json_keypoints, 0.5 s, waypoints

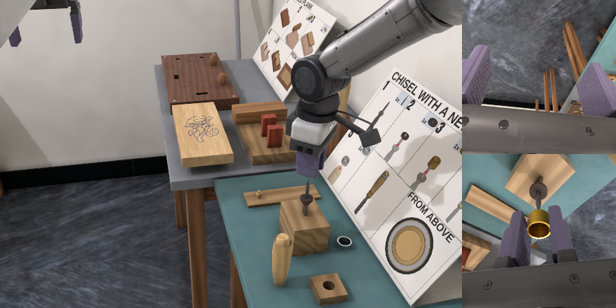R 260 -511 179, 0 0 -100, -77 64 0, 23. L 443 -71 387, 0 0 -100, 0 -100 0, 94. Camera -376 -237 623, 83 -17 -53, -19 -98 0
{"right": {"points": [260.3, -510.9, 299.0, 276.4, -524.4, 179.0, 243.8, -496.9, 179.1]}, "left": {"points": [443.1, -70.8, 506.9, 443.0, -127.7, 386.9, 443.0, -13.7, 386.9]}}

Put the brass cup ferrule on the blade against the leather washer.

{"right": {"points": [261.0, -512.0, 277.3, 268.6, -518.4, 157.3, 253.0, -505.2, 157.3]}}
